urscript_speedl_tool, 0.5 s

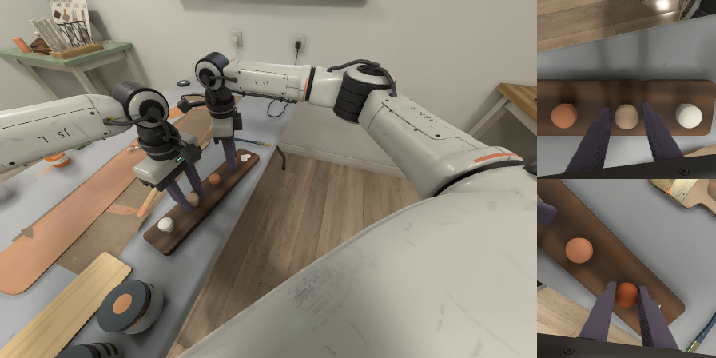R -115 392 423, 0 100 0, -9 0 100, 30. L -203 393 277, 0 100 0, -39 0 -92, 42. Base. Camera 436, 0 75 66, 100 0 0

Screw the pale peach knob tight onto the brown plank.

speedl(in_tool([-0.001, 0.000, 0.002, 0.00, 0.00, 2.11]), a=5) # right
rq_move(254) # right
speedl(in_tool([0.000, -0.001, 0.000, 0.00, 0.01, -2.13]), a=5) # left
rq_move(171) # left
set_base([0.000, 0.000, 0.000])
